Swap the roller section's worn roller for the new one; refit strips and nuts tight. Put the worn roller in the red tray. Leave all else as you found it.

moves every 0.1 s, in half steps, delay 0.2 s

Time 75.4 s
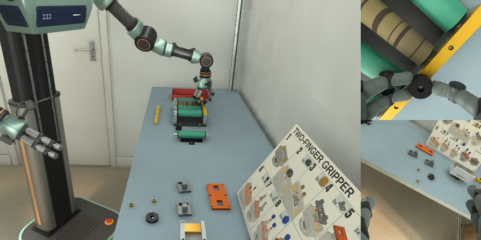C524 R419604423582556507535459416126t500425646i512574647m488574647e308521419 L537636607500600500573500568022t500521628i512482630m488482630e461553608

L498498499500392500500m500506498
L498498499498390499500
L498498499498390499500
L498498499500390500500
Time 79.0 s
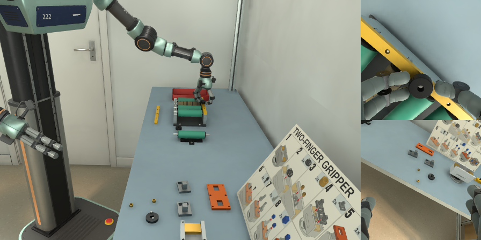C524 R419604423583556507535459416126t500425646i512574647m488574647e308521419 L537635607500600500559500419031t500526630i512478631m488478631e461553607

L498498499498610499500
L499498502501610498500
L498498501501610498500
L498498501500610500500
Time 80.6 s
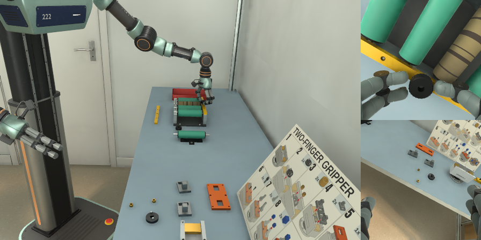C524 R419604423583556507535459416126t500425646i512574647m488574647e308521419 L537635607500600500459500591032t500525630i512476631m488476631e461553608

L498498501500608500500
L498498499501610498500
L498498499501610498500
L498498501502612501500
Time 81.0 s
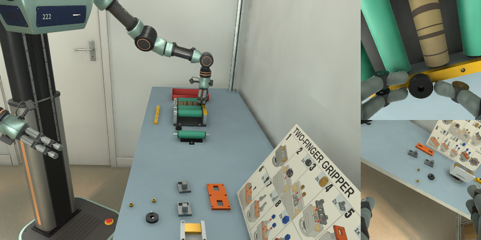C524 R419604423583556507535459416126t500425646i512574647m488574647e308521419 L537635607500600500539500592032t500525630i512476631m488476631e461553608

L499498502502610501500
L500500500500602500500
L498498501500566500500
L498498501500522500500
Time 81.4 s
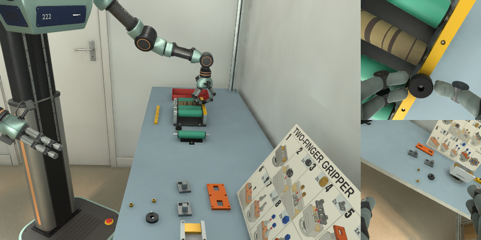C524 R419604423583556507535459416126t500425646i512574647m488574647e308521419 L537635607500600500594500534032t500525630i512476631m488476631e461553608

hold
hold
Lt500495500i500504500m500504500
L498498499500496500500t500494500i500505500m500505500
L498498499500494500500i500505500m500505500
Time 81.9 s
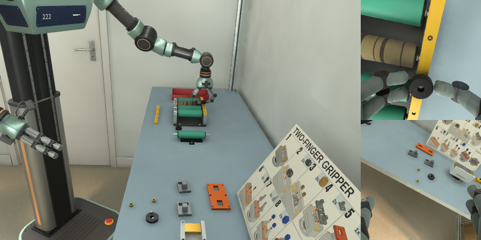C524 R419604423583556507535459416126t500425646i512574647m488574647e308521419 L537635607500600500599500515032t500525630i512476631m488476631e461553607

L498498499500494500500t500502500i500505500m500505500
L498498501500494500500i500505500m500505500
L498498501499488498500t500500499i500501499m500501499
L500498500499452498500t500495498i500502499m500502499
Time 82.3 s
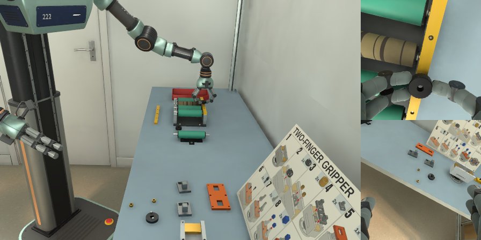C524 R419604423583556507535459416126t500425646i512574647m488574647e308521419 L537635607500600500598500519024t500522630i512481631m488481631e461553607

L500498500500412500500t500492496i500503497m500504497
L500498500499394502500t500492496i500505497m500505497
L498498499500390500500t500492496i500506497m500507497
L498496499500390500500t500492497i500506498
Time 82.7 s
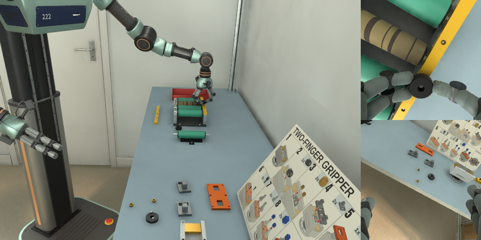C524 R419604423583556507535459416126t500425646i512574647m488574647e308521419 L537635607500600500585500552022t500522629i512482630m488482631e461553608

L498496499500392500500
L498496499500390500500
L498496499500388500500
L498496499498390499500
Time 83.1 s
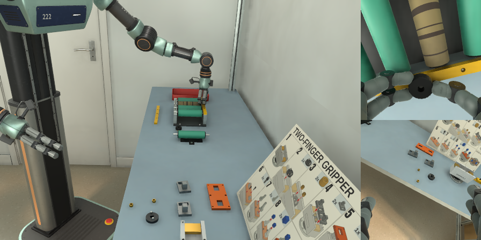C524 R419604423583556507535459416126t500425646i512574647m488574647e308521419 L537635607500600500520500598021t500521629i512483630m488483630e461553607

L498496499500390500500
L498496499500388500500
L498496499500388500500
L498496499500390500500
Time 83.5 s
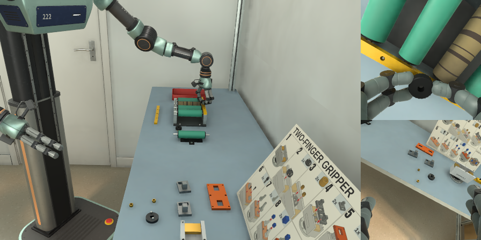C524 R419604423583556507535459416126t500425646i512574647m488574647e308521419 L537635607500600500441500581021t500521629i512483630m488483630e461553608

L498496499500390500500
L498496499500390500500
L498496499500390500500
L498496499500390500500
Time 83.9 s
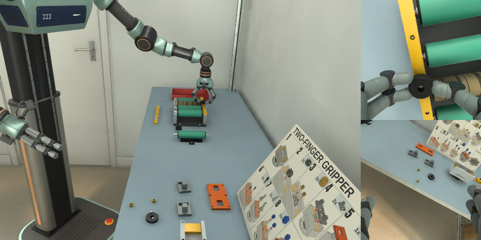C524 R419604423583556507535459416126t500425646i512574647m488574647e308521419 L537635607500600500401500511021t500521629i512483630m488483630e461553608

L498496499501390498500
L498498499501388498500
L498498499500392500500
L500496500500390500500
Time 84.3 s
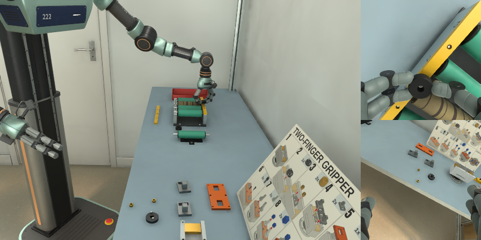C524 R419604423583556507535459416126t500425646i512574647m488574647e308521419 L537635607500600500425500433021t500521629i512483630m488483630e461553608

L500496500500388500500
L498496499500390500500
L498496499500390500500
L498498501498390499500
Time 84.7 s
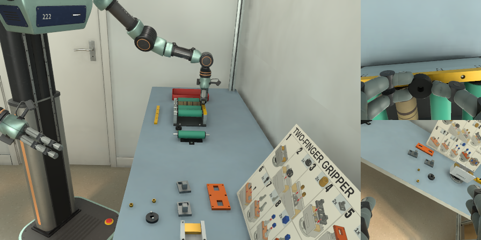C524 R419604423583556507535459416126t500425646i512574647m488574647e308521419 L537635607500600500498500400021t500521629i512483630m488483631e461553608

L498498501500390500500
L498496501500388500500
L498496499500398500500
L498498499500436500500
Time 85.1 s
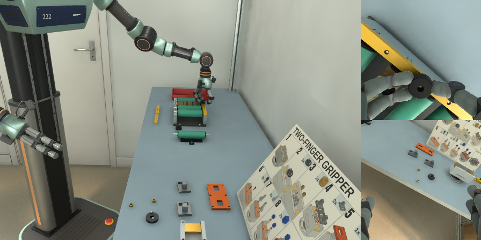C524 R419604423583556507535459416126t500425646i512574647m488574647e308521419 L537635607500600500573500431021t500521629i512483630m488483631e461553608

hold
L498496499500496500500
hold
hold
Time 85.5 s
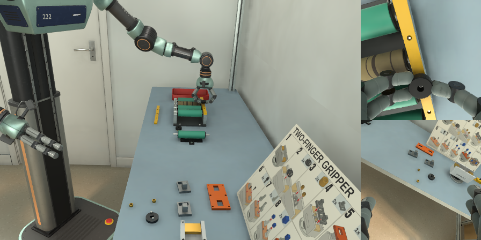C524 R419604423583556507535459416126t500425646i512574647m488574647e308521419 L537635607500600500596500473021t500521629i512483630m488483631e461553608

hold
hold
L498498501500502500500t500496499i500503499m500504499
L498498501500504500500t500499500i500501500m500501500
L498498499500506500500t500502500i500499500m500499500
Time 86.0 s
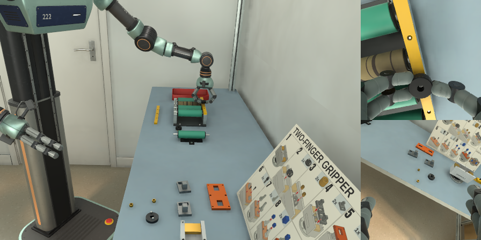C524 R419604423583556507535459416126t500425646i512574647m488574647e308521419 L537635607500600500596500474021t500521629i512483630m488483631e461553608

L498498499500514500500t500503500i500497500m500497500
L498498501500550500500t500504499i500496499m500496499
L498498501501588498500t500504500i500495500m500494500
L498498501501604498500t500501500i500496500m500496500
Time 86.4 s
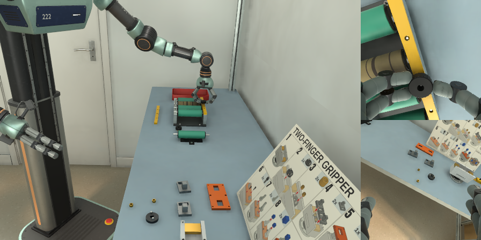C524 R419604423583556507535459416126t500425646i512574647m488574647e308521419 L537635607500600500593500463026t500523630i512480631m488481631e461553607

L498498501500612500500
L499498502500610500500
L500498500500612500500
L498498499500612500500
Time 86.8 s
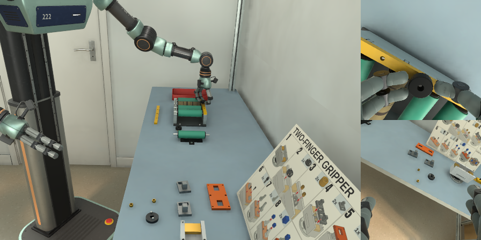C524 R419604423583556507535459416126t500425646i512574647m488574647e308521419 L537635607500600500540500408032t500525630i512476631m488476631e461553608

L498498501500610500500
L498498501500610500500
L498498501500610500500
L498498501500610500500
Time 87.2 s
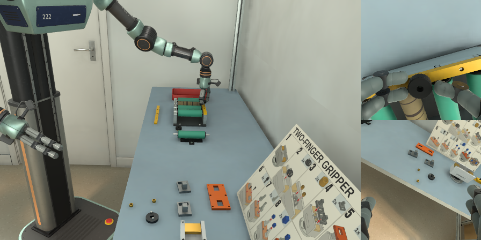C524 R419604422583556507535459416126t500425646i512574647m488574647e308521419 L537635607500600500459500409032t500525630i512476631m488476631e461553608

L498498501500610500500
L498498501500612500500
L499498502500610500500
L499498502500608500500
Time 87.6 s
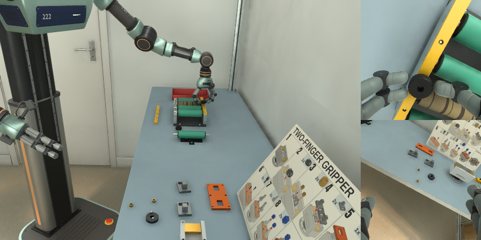C524 R419604423583556507535459416126t500425646i512574647m488574647e308521419 L537635607500600500405500470032t500525630i512476631m488476631e461553608

L498498499501610498500
L498498499501612498500
L498498501500610500500
L499498502500610500500
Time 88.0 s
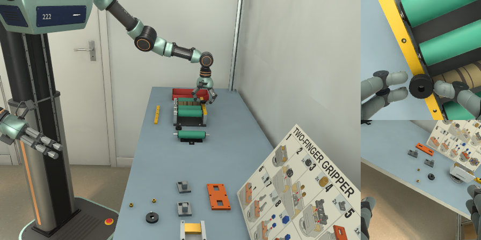C524 R419604422583556507535459416126t500425646i512574647m488574647e308521419 L537635607501600500413500550032t500525630i512476631m488476631e461553608

L498498501500610500500
L498498499500610500500
L498498499500610500500
L500498500500612500500
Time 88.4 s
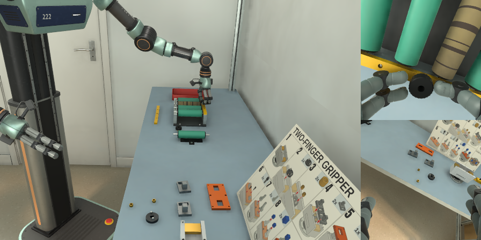C524 R419604423583556507535459416126t500425646i512574647m488574647e308521419 L537635607500600500478500598032t500525630i512476631m488476631e461553608

L498498501500610500500
L498498501500612500500
L498498501501612498500
L498498501501608498500
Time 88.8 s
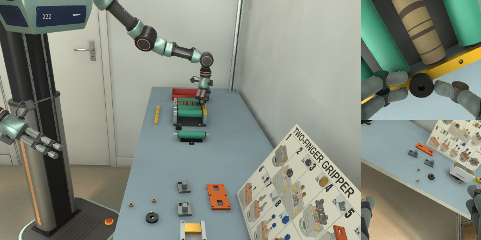C524 R419604422583556507535459416126t500425646i512574647m488574647e308521419 L537635607500600500558500582032t500525630i512476631m488476631e461553608

L498500501500604500500
L500498500500566500500
hold
L498498501500504500500
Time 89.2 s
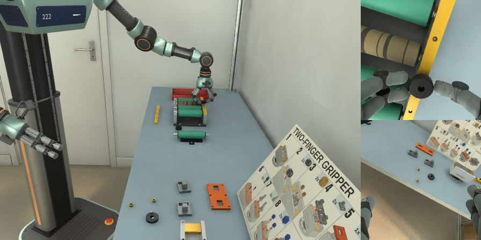C524 R419604423583556507535459416126t500425646i512574647m488574647e308521419 L537635607500600500598500520032t500525630i512476631m488476631e461553608

hold
hold
L498498501500498500500t500494500i500504500m500504500
L498498501500496500500t500493500i500505500m500505500
L498498499500494500500i500505500m500505500
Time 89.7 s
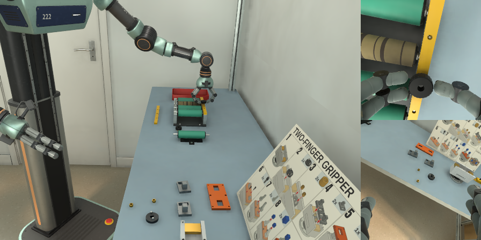C524 R419604423583556507535459416126t500425646i512574647m488574647e308521419 L537635607500600500599500515032t500525630i512476631m488476631e461553608

L498498499500494500500t500501500i500505500m500505500
L496500501500494500500t500502499i500505500m500505500
L496500501501488498500t500500498i500501499m500501499
L498498501501452498500t500495497i500502498m500502498
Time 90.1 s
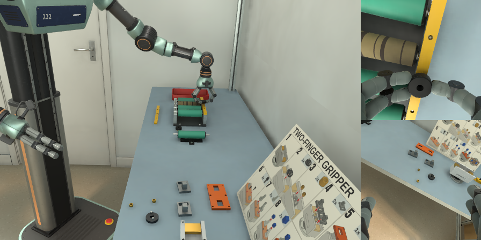C524 R419604423582556507535459416126t500425646i512574647m488574647e308521419 L538635607500600500598500519023t500521630i512481631m488481631e461553608

L499498502500412500500t500492496i500503497m500503497
L499498502499394502500t500491496i500504498m500504498
L498498499500390500500i500505498m500506498
L498496499500388500500
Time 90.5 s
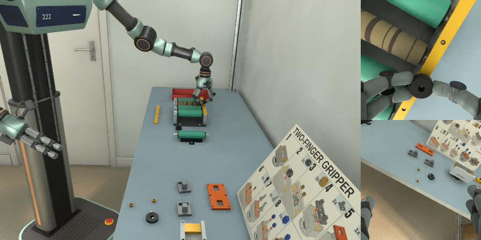C524 R419604423583556507535459416126t500425646i512574647m488574647e308521419 L537635607500600500585500552022t500521629i512482630m488483630e461553608

L498496499498390499500t500493497
L498496499500388500500
L498496499500390500500
L498498499500390500500
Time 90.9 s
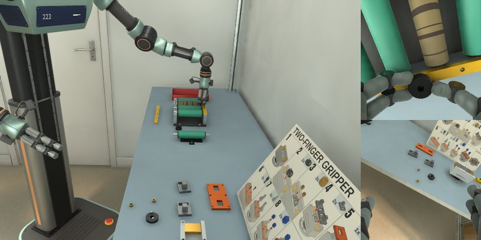C524 R419604423583556507535459416126t500425646i512574647m488574647e308521419 L537635607500600500520500598021t500521629i512483630m488483630e461553608

L498496499500388500500
L498496499500390500500
L498498499500390500500
L498498499500388500500
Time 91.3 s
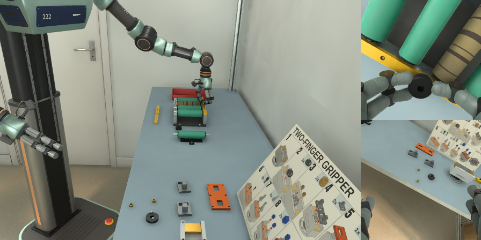C524 R419604423583556507535459416126t500425646i512574647m488574647e308521419 L537635607500600500441500581021t500521629i512482630m488483630e461553608

L498496499500390500500
L498496499500390500500
L498498499500388500500
L498498499501390498500
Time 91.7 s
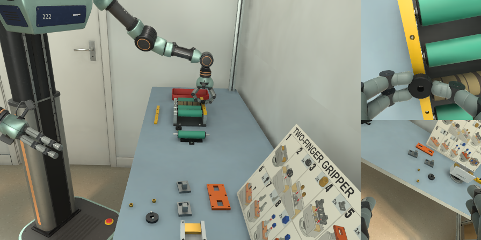C524 R419604423583556507535459416126t500425646i512574647m488574647e308521419 L537635607500600500401500511021t500521629i512482630m488483630e461553608

L500496500500388500500
L500496500500390500500
L500498500500390500500
L498498501500388500500
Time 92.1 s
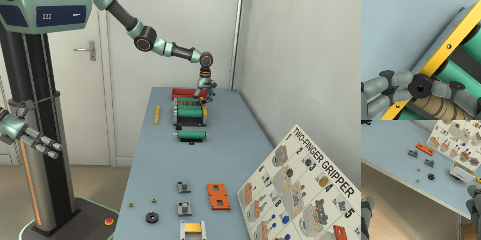C524 R419604423583556507535459416126t500425646i512574647m488574647e308521419 L537635607500600500425500434021t500521629i512482630m488483630e461553608

L498498501500388500500
L498498501500388500500
L498498501500388500500
L498498501500390500500
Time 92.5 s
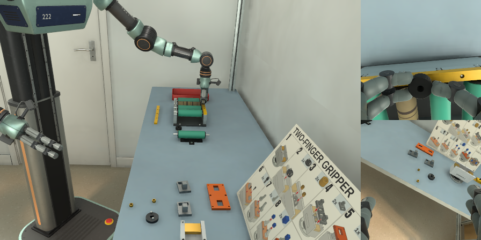C524 R419604422583556507535459416126t500425646i512574647m488574647e308521419 L537635607500600500497500400021t500520629i512482630m488483630e461553608

L498498501500390500500
L498498501500392500500
L498496501500398500500
L499494502500434500500
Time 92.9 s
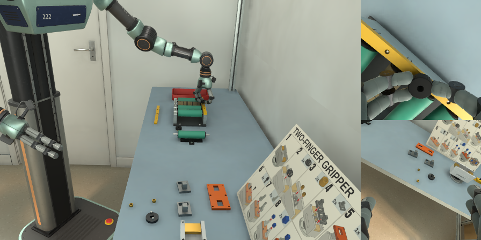C524 R419604422583556507535459416126t500425646i512574647m488574647e308521419 L537635607500600500572500431021t500520629i512482630m488483630e461553608

L498492501500476500500
L498494499t500493498i500506497m500506497
hold
hold
